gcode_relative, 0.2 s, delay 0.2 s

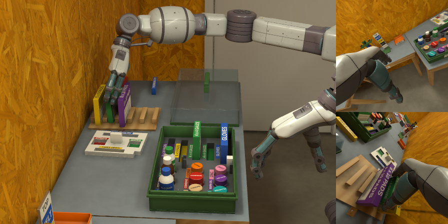R 982 -321 112, 31 -4 -95, 12 99 0, 105, tips 22 -6 154, 29 118 157, 6 121 154. L 544 500 273, 0 0 -100, -100 0 0, 119, tips 21 14 152, 30 -130 154, 6 -130 154. Base. Camera 848 1505 913, -3 -90 -44, -100 5 -2

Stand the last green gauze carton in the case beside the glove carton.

T1 G91 G1 X0.0 Y-0.3 Z9.9 A0.0 B0.0 C0.0 S91.3
